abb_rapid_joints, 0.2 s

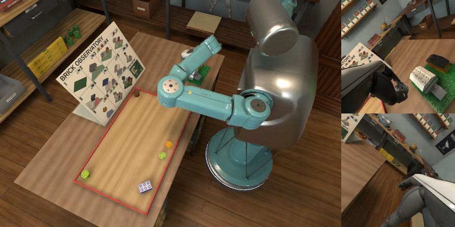R joints 128 98 -76 131 -95 92 -137, 419 -420 204, 0 0 -100, 98 -20 0, 96, tips 15 -12 123, 21 106 124, 4 106 125. L joints 112 15 -83 124 61 -97 92, 455 -18 118, 0 0 -100, -97 24 0, 14, tips 15 -27 124, 15 -67 125, 6 -44 63. Torso joints 144. Base. Camera 229 743 888, 21 -51 -83, -92 -40 1
T_ROB_R: MoveAbsJ [128.0,98.0,-76.0,131.1,-94.9,91.5,-137.4], vmax, fine, tool0;
T_ROB_R: g_MoveTo 96.0;
T_ROB_R: Set_thumb [15.0,-12.0,123.1];
T_ROB_R: Set_index [21.2,105.6,124.2];
T_ROB_R: Set_middle [4.0,106.3,125.3];
T_ROB_L: MoveAbsJ [111.7,15.3,-82.8,123.8,61.5,-96.8,91.6], vmax, fine, tool0;
T_ROB_L: g_MoveTo 14.1;
T_ROB_L: Set_thumb [15.3,-26.8,124.3];
T_ROB_L: Set_index [14.8,-67.4,125.4];
T_ROB_L: Set_middle [6.5,-44.4,63.2];
Set_torso [143.5];
Set_base [0.0,0.0,0.0];

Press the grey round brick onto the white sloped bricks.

T_ROB_R: MoveAbsJ [128.1,98.1,-75.9,131.1,-94.8,91.5,-137.4], vmax, fine, tool0;
T_ROB_L: MoveAbsJ [114.8,4.4,-86.3,114.6,62.4,-98.0,100.0], vmax, fine, tool0;
T_ROB_L: g_MoveTo 0.2;
T_ROB_L: Set_thumb [16.3,-45.1,119.3];
T_ROB_L: Set_index [17.5,-49.4,120.3];
T_ROB_L: Set_middle [6.5,-44.5,63.2];
